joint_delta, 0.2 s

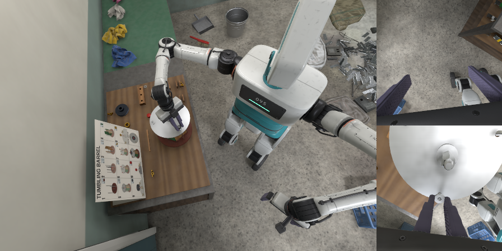R joints 93 73 -82 115 -74 87 -39, 400 -276 227, 4 27 -96, -99 14 0, 21. L joints -34 132 32 107 120 -72 36, 428 311 241, 0 0 -100, 0 -100 0, 128. Torso joints 391. Base. Camera 618 91 1163, -25 -32 -91, -65 76 -10

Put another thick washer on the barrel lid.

R498490499500497500510479 B500500500
